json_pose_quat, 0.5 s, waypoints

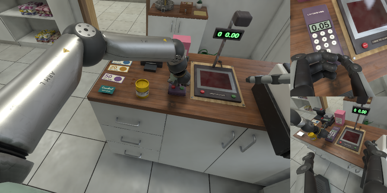R 516 -268 349, 71 36 -60, 47 -88 3, 126, tips 0 -75 145, 23 74 147, 0 74 147, -23 74 147. L 733 -56 75, 47 -23 -85, -37 -93 5, 0, tips 0 0 145, 23 -11 108, 0 -11 108, -23 -11 108. Camera 132 15 606, 66 14 -74, 21 -98 0
{"right": {"position": [0.516, -0.268, 0.349], "rotation": [0.096, -0.866, -0.224, -0.438], "gripper": 0.126, "thumb": [0.000, -0.075, 0.145], "index": [0.023, 0.074, 0.147], "middle": [0.000, 0.074, 0.147], "ring": [-0.023, 0.074, 0.147]}, "left": {"position": [0.733, -0.056, 0.075], "rotation": [0.073, 0.946, -0.174, 0.262], "gripper": 0.000, "thumb": [0.000, 0.000, 0.145], "index": [0.023, -0.011, 0.108], "middle": [0.000, -0.011, 0.108], "ring": [-0.023, -0.011, 0.108]}}

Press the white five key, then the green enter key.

{"right": {"position": [0.517, -0.268, 0.348]}, "left": {"position": [0.730, -0.057, 0.071], "rotation": [0.074, 0.947, -0.175, 0.260], "thumb": [0.000, -0.001, 0.145], "index": [0.023, -0.012, 0.108], "middle": [0.000, -0.012, 0.109], "ring": [-0.023, -0.012, 0.108]}}
